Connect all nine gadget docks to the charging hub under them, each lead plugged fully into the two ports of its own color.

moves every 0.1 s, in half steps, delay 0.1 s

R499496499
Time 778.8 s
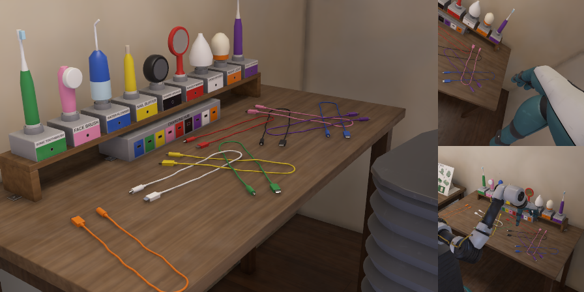C522 R647510595500600500429500571096t515488623i521606624m504606625r487607622l472604602e699512528

R499492499e499498501
R497480497e501484499
R498462496e504462496
R500446497e505440489
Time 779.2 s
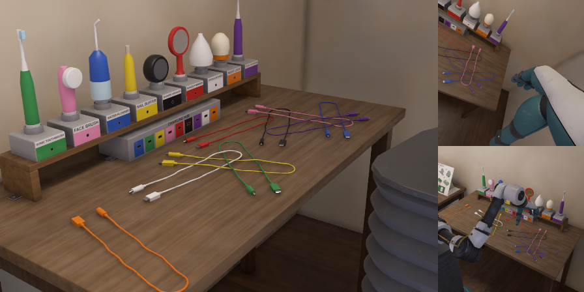C522 R647507595500600500429500571096t515488623i521606624m504606625r487607622l472604602e700508527

R499438499e507416479
R497436500e504408476
R497440500e502422483
R497446500e503442494
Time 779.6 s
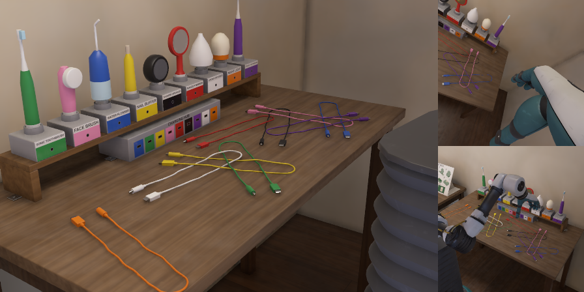C522 R647494595500600500429500571096t515488623i521606624m504606625r487607622l472604602e701489522

R496452502e501454501
R496450502e501452501
R494452500e501452501
R494454500e500458503
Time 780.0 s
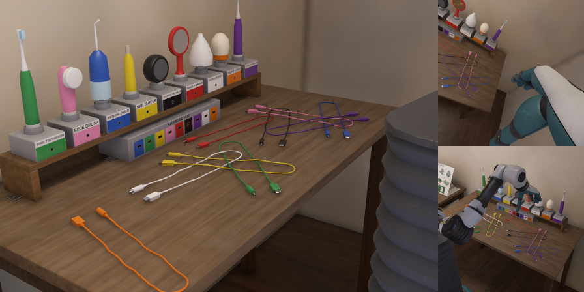C522 R647486595500600500429500571096t515488623i521606624m504606625r487607622l472604602e701481521

R496464499e502482516
R497478500e500500517
R496492502e500508511
hold
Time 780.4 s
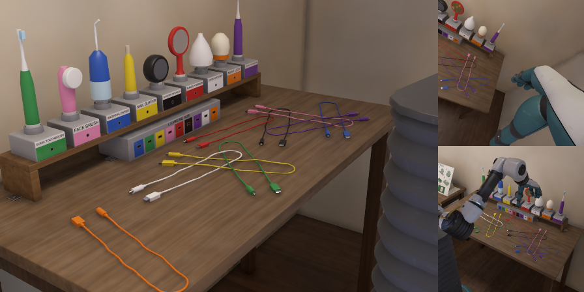C522 R647480595500600500429500571096t515488623i521606624m504606625r487607622l472604602e702475522

hold
hold
hold
hold
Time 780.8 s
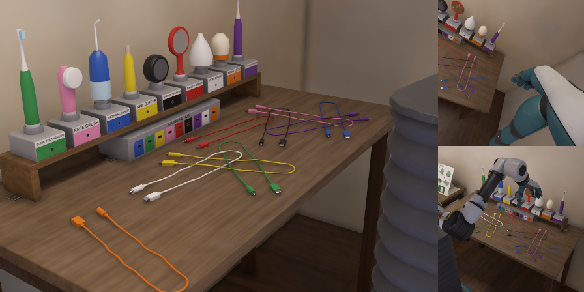C522 R647480595500600500429500571096t515488623i521606624m504606625r487607622l472604602e702475523

Ri499500500m500493500r500499500
Ri497500500m500467494r500480501l501492504
Ri495500500m501444473r501448487l503463506
Ri495500500m502448456r502437457l507439486
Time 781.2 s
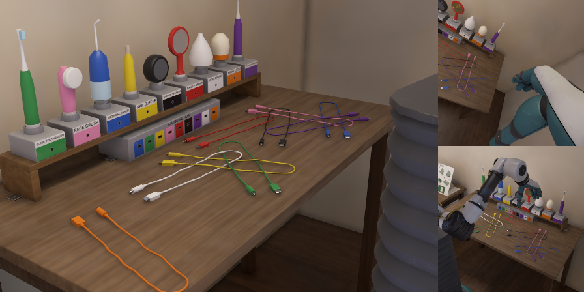C522 R647480595500600500429500571093t515488623i519606624m504586623r487595623l472600605e702475523

Rm501470460r502456447l507444457
Rr502484459l505472452
Rm501498492r501498486l501496470
Rm501500494r500500498l500501493
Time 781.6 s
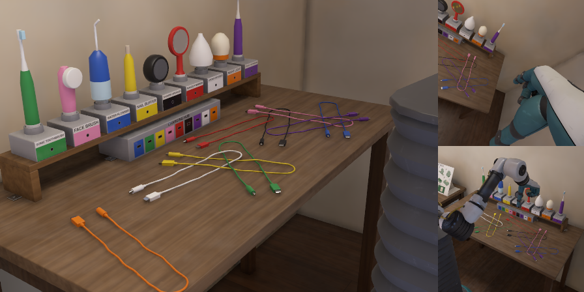C522 R647480595500600500429500571072t515488623i515605624m506544579r490540570l479538565e702475523

Rr500500498l500500498
Rm500500497r500501496l500500498
R493502502l500500498
R485514505499500499500
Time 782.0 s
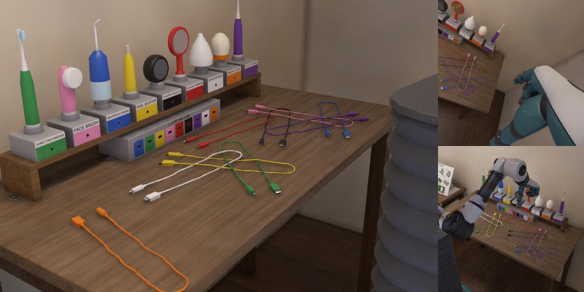C522 R647480595500600500429500571072t515488623i515605624m506544574r490540567l479539560e702475523

R473530511496498499500
R462548516496498499500
R451566520494498500500
R440584520493496502500
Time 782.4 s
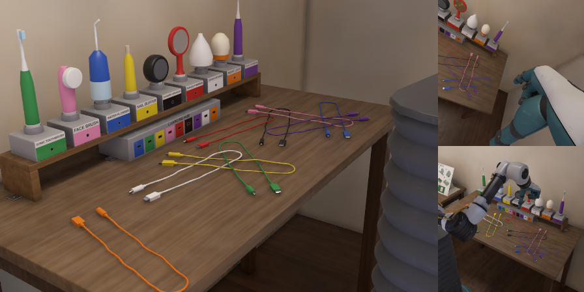C522 R640490598501600497428503570072t515488623i515605624m506544574r490540566l479539560e699480527

R433596519492496500500
R422612512490496502500
R419620503490496502500
R414630492489494506500e468604536
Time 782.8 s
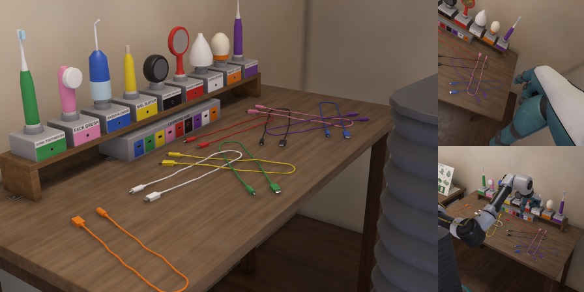C522 R628509601500600491426506567072t515488623i515605624m506544574r490540566l479539560e696488533

R412634482487496507500e471610525
R409638468488496510500
R411634457489496512500
R417628445488498513500
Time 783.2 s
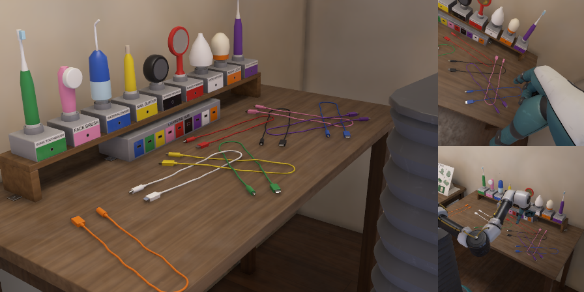C522 R611538596495598482424508564072t515488623i515605624m506544574r490540566l479539560e690510538

R419622434486500514500
R426610427486502517500
R432596424486502517500
R440584421486504517500
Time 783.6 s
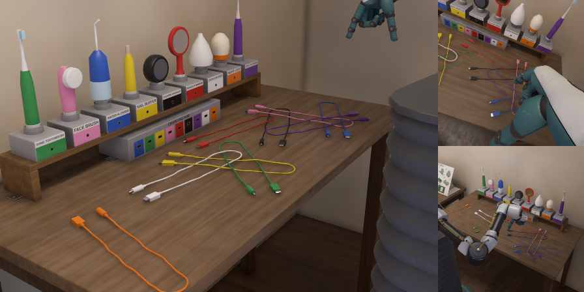C522 R593564581483594471423505564072t515488623i515605624m506544574r490540566l479539560e684537533

R446570424486504517500
R454558429488506519500
R460544434489506517500
R469534443490506513500
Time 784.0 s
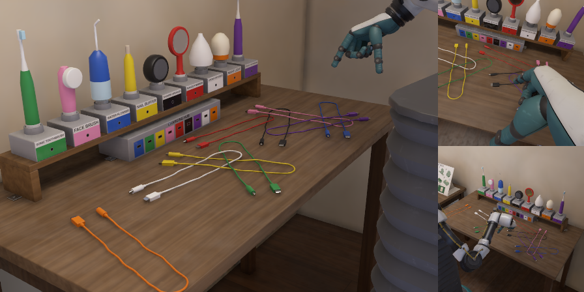C522 R584576568472589465425502566072t515488623i515605624m506544574r490540566l479539560e681550525

R475524451492506512500
R481518462493504510500
R485510472496504507500
R493504485497502503500
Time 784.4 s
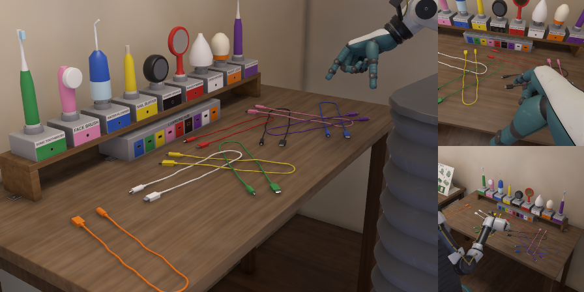C522 R579581558463584461427500569072t515488623i515605624m506544574r490540566l479539560e680559516

R496500493
hold
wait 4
R497496497
R496494496
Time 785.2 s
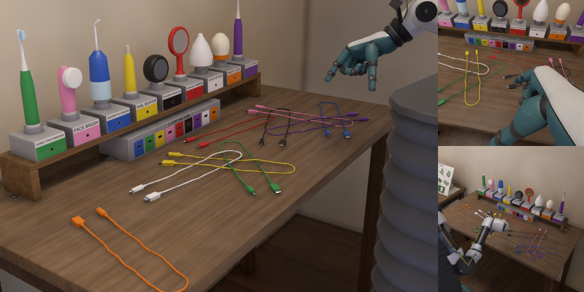C522 R578582557462584461428500569072t515488623i515605624m506544574r490540566l479539560e679560515

hold
hold
R499498499
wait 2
E490503
E465512
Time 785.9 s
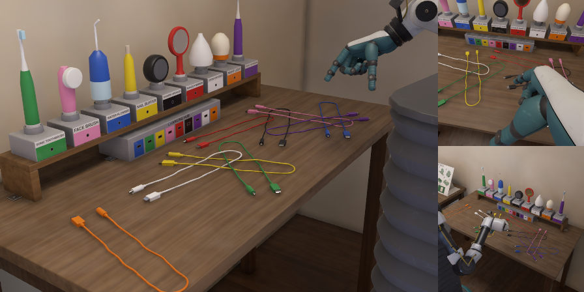C522 R578581557462584461428500569072t515488623i515605624m506544574r490540566l479539560e679560515

E432522
E404531
E394534
E404531
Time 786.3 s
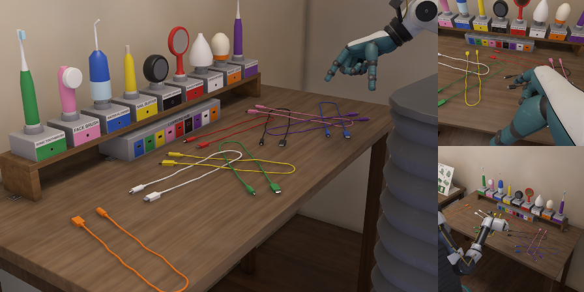C522 R578581557462584461428500569072t515488623i515605624m506544574r490540566l479539560e679560515

E433522
hold
hold
hold
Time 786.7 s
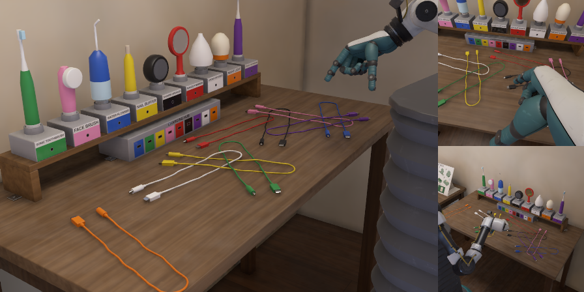C522 R578581557462584461428500569072t515488623i515605624m506544574r490540566l479539560e679560515

hold
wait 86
Rt500501501i500498501
Rt500512501i500483499
hold
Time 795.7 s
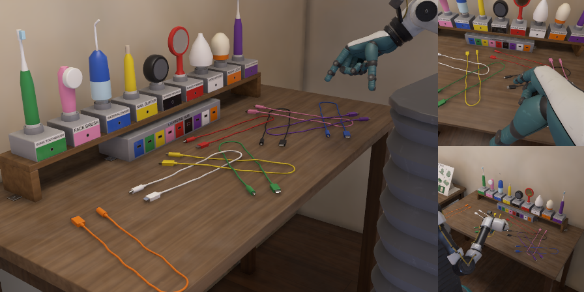C522 R578581557462584461428500569071t515488623i515604624m506544574r490540566l479539560e679560515

Rt500514501i500486496
Ri501487483
Rt500503498i501489485
Rt500505493i501490488
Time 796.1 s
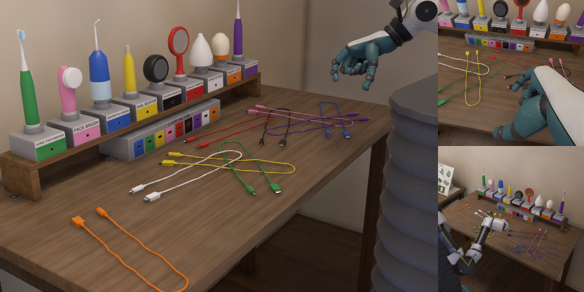C522 R578581557462584461428500569043t515503625i516580615m506544574r490540566l479539560e679560515

Rt501510486i501491497
Rt500511483i500494499
Rt501511487i501495500
Rt500510494
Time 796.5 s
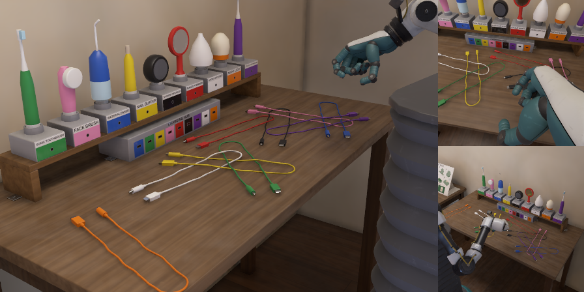C522 R578581557462584461428500569027t516515610i517571608m506544574r490540566l479539560e679560515

Rt501508498i500499500
Rt500506498i501491497m500500499r500500499l500500499
Rt501501500i500499500m500499500r500499500l500501500
Rt500501500m500500501
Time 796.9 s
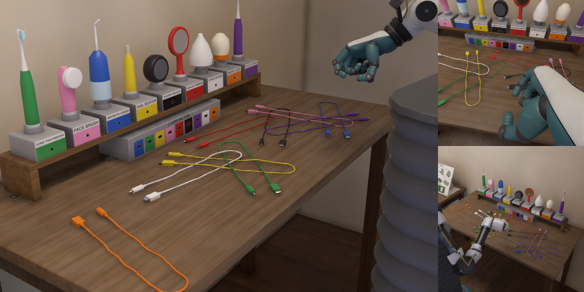C522 R578581557462584461428500569015t517524606i518565606m506544574r490540566l479539559e679560515

Rt501506499i501496499m500500499r500500499l500500499
Rt500502500i500502500m500501500r500501500l500499500
hold
Rm500500501r500500501l500500501
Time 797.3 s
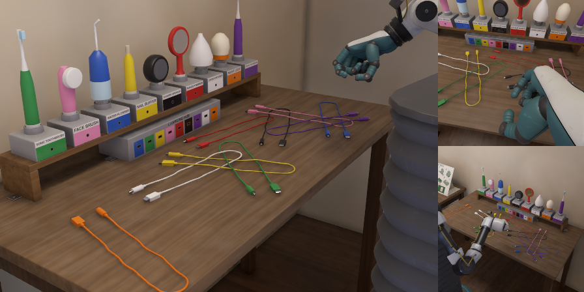C522 R578581557462584461428500569013t517527606i518567607m506544574r490540566l478539559e679560515

Ri499502501
hold
Rt500499500
B500500501
B501502505
B503505514
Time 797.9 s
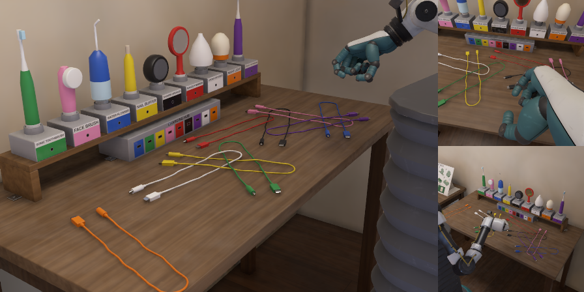C522 R577581557463584460427500569016t517525606i517569608m506544575r490540566l478539560e679560515

B505508524
B506511533
B508514541
B509517550
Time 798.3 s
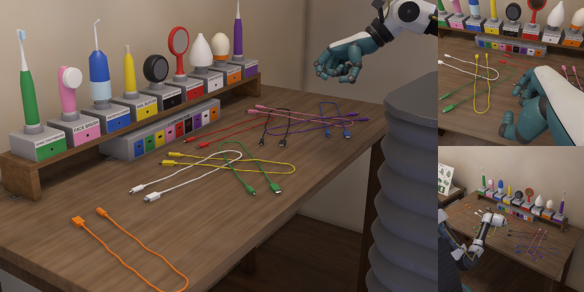C522 R564581553466584458422500563016t517525606i517569608m506544575r490540566l478539560e670560518

B510519557
B512522564
B513524569
B513525574
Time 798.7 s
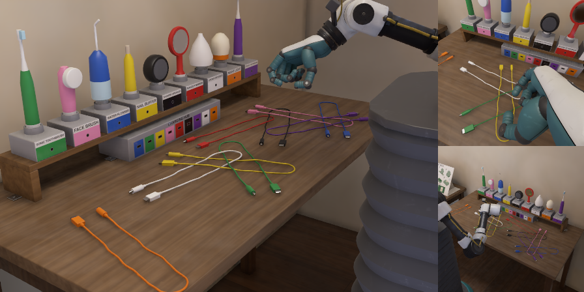C522 R535581539474584452412500548016t517525606i517569608m506544575r490540566l478539560e647560524

B513526577
B514528579
B515528581
B514528581
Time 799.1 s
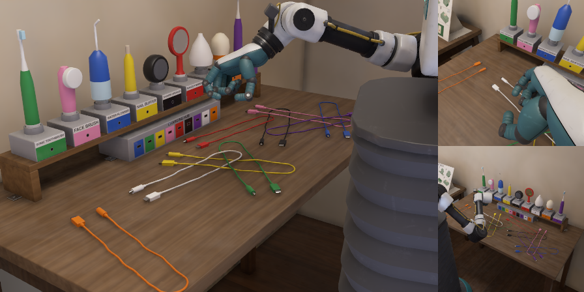C522 R501581514486584447403500526016t517525606i517569608m506544575r490540566l478539560e614560526

B514528581
B514527578
B514526576
B512524571
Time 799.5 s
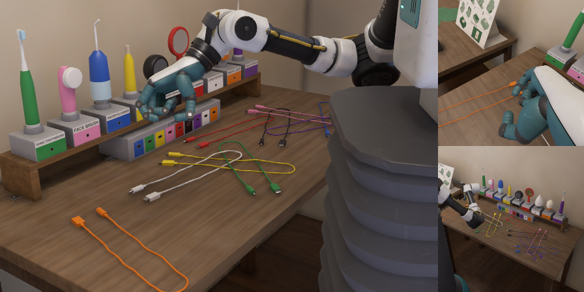C522 R474581481499584446400500502016t517525606i517569608m506544575r490540566l478539560e581560520

B511522566
B511521560
B510518553
B508515545
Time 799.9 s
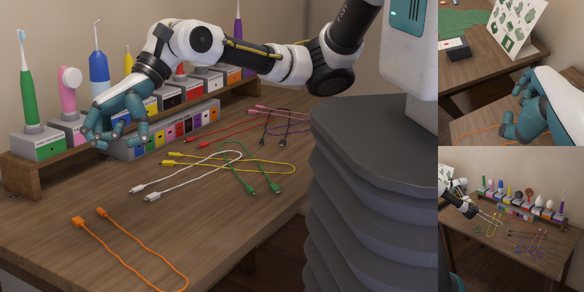C522 R458581450509584446402500483016t517525606i517569608m506544575r490540566l478539560e554560508

B507512536
B506509527
B504506518
B501503509
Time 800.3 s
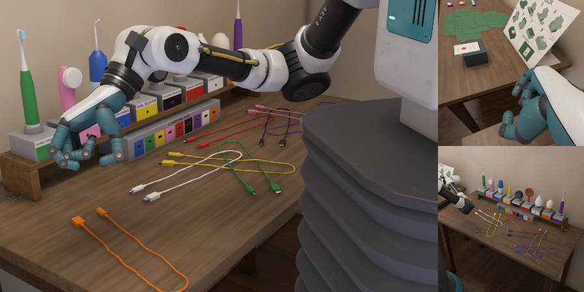C522 R452581433515584448404500473016t517525606i517569608m506544575r490540566l478539560e541560500

hold
hold
hold
hold
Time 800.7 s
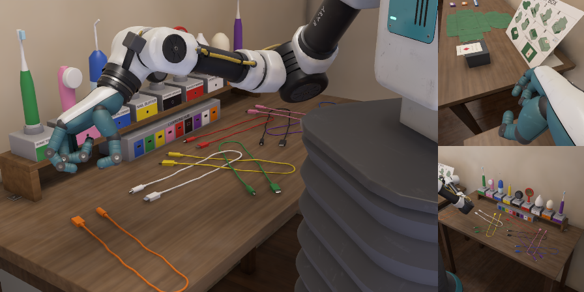C522 R452581432515584448404500472016t517525606i517569608m506544575r490540566l478539560e539560499

hold
R487504505500514500500
R475510513502528499500
R463518522502542499500
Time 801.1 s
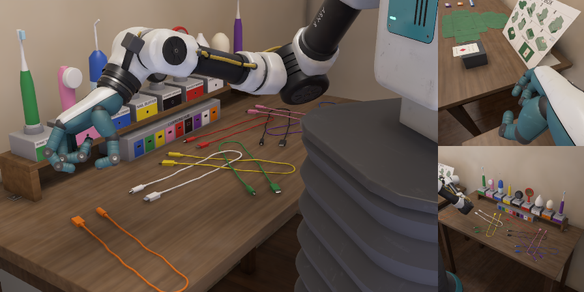C522 R450582433512584447403500478016t517525606i517569608m506544575r490540566l478539560e539561498

R455522527503552501500
R450526531503558501500
R451524530504558501500
R457524533504558499500
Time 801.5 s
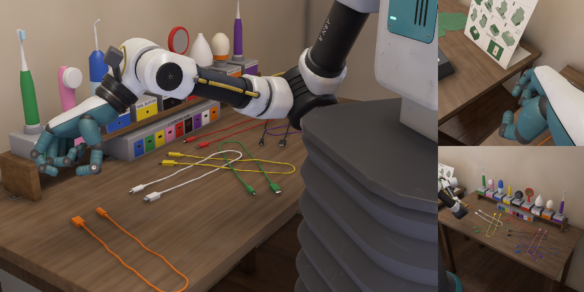C522 R440587439493584447401500513016t517525606i517569608m506544575r490540566l478539560e542569487

R460524536504560499500
R465524538504560499500
R469524539504558501500
R475524541504558499500
